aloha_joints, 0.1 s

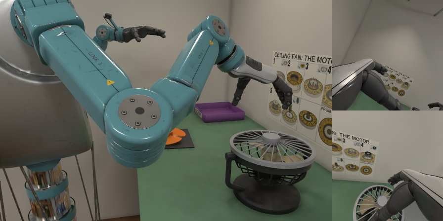R joints 16 55 0 124 28 -88 82, 484 -413 266, 38 21 -90, 61 -79 7, 96, tips 15 -12 123, 21 106 124, 4 106 125. L joints 29 30 -8 130 62 -57 66, 460 97 431, 10 -96 -26, -98 -5 -19, 96, tips 15 12 123, 21 -106 124, 4 -106 125. Torso joints 388. Base. Camera -30 -788 431, 51 81 -30, 84 -54 -2
[0.512, 0.518, -0.132, 2.262, 1.086, -0.997, 1.155, 1.00, 0.015, 0.012, 0.123, 0.021, -0.106, 0.124, 0.004, -0.106, 0.125, 0.278, 0.952, 0.001, 2.159, 0.492, -1.538, 1.424, 1.00, 0.015, -0.012, 0.123, 0.021, 0.106, 0.124, 0.004, 0.106, 0.125, 0.388, 0.000, 0.000, 0.000]

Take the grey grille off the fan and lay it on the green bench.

[0.513, 0.518, -0.132, 2.262, 1.086, -0.999, 1.156, 1.00, 0.015, 0.012, 0.123, 0.021, -0.106, 0.124, 0.004, -0.106, 0.125, 0.274, 0.896, 0.052, 2.170, 0.407, -1.668, 1.525, 1.00, 0.015, -0.012, 0.123, 0.021, 0.106, 0.124, 0.004, 0.106, 0.125, 0.387, 0.000, 0.000, 0.000]
